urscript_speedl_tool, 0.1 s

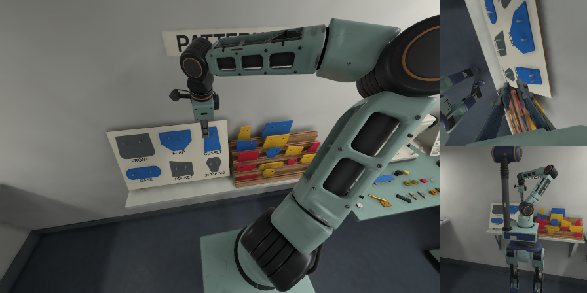R -60 388 433, -4 97 23, -16 -23 96, 19. Base. Head -10 48. Camera 772, 0 74 67, 100 0 0

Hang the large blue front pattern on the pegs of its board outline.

speedl(in_tool([-0.230, 0.043, -0.047, 0.05, 0.01, -0.01]), a=5)
rq_move(220)
set_base([0.000, 0.000, 0.00])
set_head([0.00, 0.00])
